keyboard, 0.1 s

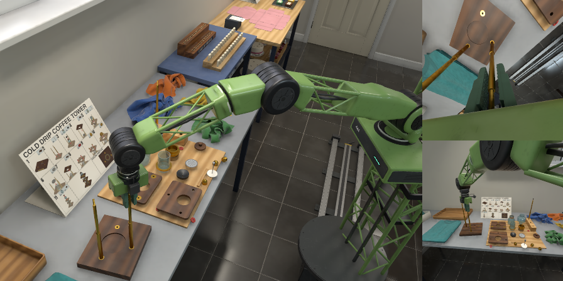R -163 934 797, 0 100 0, 82 0 57, 17. Base. Camera 1189, 7 63 78, 99 -10 0

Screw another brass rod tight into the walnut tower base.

> q9
